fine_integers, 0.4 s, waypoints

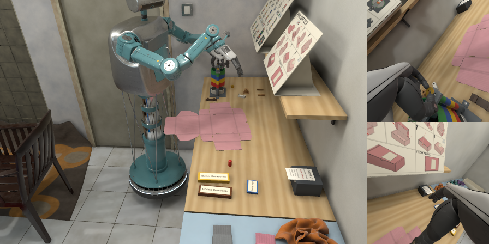R 612 -133 406, 22 21 -95, 72 -70 2, 96, tips 15 -17 120, 21 110 123, 4 111 122. L 397 315 214, 3 1 -100, -100 7 -2, 8, tips 18 -30 107, 18 -62 109, 6 -45 63. Base. Camera 935 -1541 988, -35 78 -53, 92 38 -5
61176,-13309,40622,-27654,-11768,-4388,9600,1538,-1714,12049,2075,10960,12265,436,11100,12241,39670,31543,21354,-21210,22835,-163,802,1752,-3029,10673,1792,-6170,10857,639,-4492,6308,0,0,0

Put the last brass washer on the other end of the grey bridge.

61164,-13305,40625,-27649,-11766,-4387,9600,1542,-1730,12043,2110,11057,12097,442,11104,12236,39659,31463,20296,-21208,22837,-155,0,1704,-3224,10484,1884,-5650,10597,641,-4497,6303,0,-2,-4
